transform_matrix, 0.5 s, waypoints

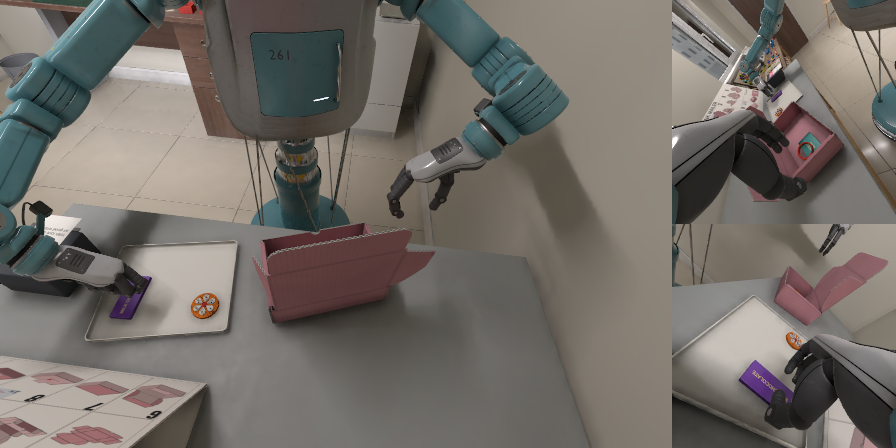R 497 -410 776, 0 0 -100, 31 95 0, 17, tips 17 25 106, 17 69 108, 6 43 74. L 531 140 937, 7 -2 -100, 8 100 -1, 52, tips 16 -14 124, 21 -81 126, 4 -80 125. Base. Camera 854 -110 1333, -61 19 -77, 24 97 5
right matrix: -0.950 0.312 0.001 0.497 0.312 0.950 0.002 -0.410 -0.001 0.002 -1.000 0.776; gripper: 0.017; thumb: 0.017 0.025 0.106; index: 0.017 0.069 0.108; middle: 0.006 0.043 0.074
left matrix: -0.995 0.075 0.066 0.531 0.074 0.997 -0.017 0.140 -0.067 -0.012 -0.998 0.937; gripper: 0.052; thumb: 0.016 -0.014 0.124; index: 0.021 -0.081 0.126; middle: 0.004 -0.080 0.125
base: 0.000 0.000 0.000

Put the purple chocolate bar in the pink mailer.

right matrix: -0.950 0.312 0.002 0.497 0.312 0.950 0.000 -0.409 -0.002 0.001 -1.000 0.739; gripper: 0.030; thumb: 0.015 0.016 0.107; index: 0.016 0.077 0.107
left matrix: -0.995 0.075 0.066 0.531 0.074 0.997 -0.017 0.140 -0.067 -0.012 -0.998 0.936; middle: 0.004 -0.081 0.125
